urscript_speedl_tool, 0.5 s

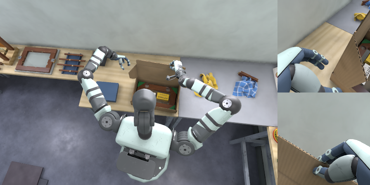R 175 1017 617, -35 82 46, 20 -41 89, 0, tips 13 34 104, 21 44 106, 5 43 104, -9 35 49. L -146 1131 689, 39 69 -61, -58 -33 -74, 50, tips 12 -8 104, 20 -70 105, 5 -70 105, -8 -33 56. Base. Camera 1397, -4 92 38, 100 4 0

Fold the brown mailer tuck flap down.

speedl(in_tool([0.004, -0.030, -0.006, -0.09, 0.00, -0.04]), a=5) # right
rq_move(255) # right
set_thumb([0.000, 0.000, 0.000]) # right
set_index([0.000, 0.000, 0.000]) # right
set_middle([0.000, 0.000, 0.000]) # right
set_ring([0.000, 0.002, -0.003]) # right
speedl(in_tool([0.000, 0.000, 0.000, 0.00, 0.00, 0.00]), a=5) # left
rq_move(96) # left
set_thumb([0.000, 0.000, 0.000]) # left
set_index([0.000, 0.000, 0.000]) # left
set_middle([0.000, 0.000, 0.000]) # left
set_ring([0.000, 0.000, 0.000]) # left
set_base([0.000, 0.000, 0.000])
